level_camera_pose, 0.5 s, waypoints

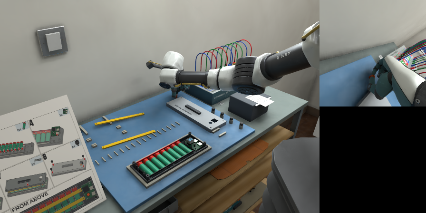R 67 574 1051, 0 100 0, 36 0 93, 1, tips 18 34 106, 19 57 108, 6 43 69, -10 40 61, -21 40 55. Base. Camera 595, -1 51 86, 100 1 0
R517643513500600500536500593001t500500500i500500500m500500500r500500500l500500500 B500500500

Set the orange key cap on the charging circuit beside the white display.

R517641513500600500536500593000t500501500i501497498m500500499r500502499l500501499
